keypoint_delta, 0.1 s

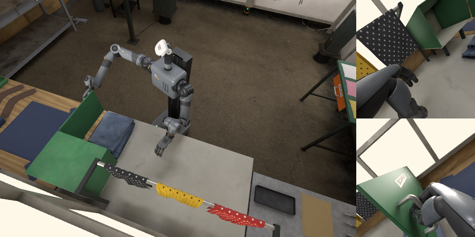R -621 1176 828, 69 25 -68, -70 -1 -71, 0, tips 14 46 120, 24 48 124, 6 52 124, -13 46 118. L -69 1251 477, -15 97 -19, 56 24 79, 62, tips 17 -7 123, 27 -86 124, 6 -86 125, -16 -86 121. Base. Camera 2290, 4 86 51, 100 -5 0

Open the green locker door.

R484500502504500505505500504t508529483i498481490m500489494r500498500 L500500500503501504498499497t500500500i500500500m500500500r500500500 B500500500
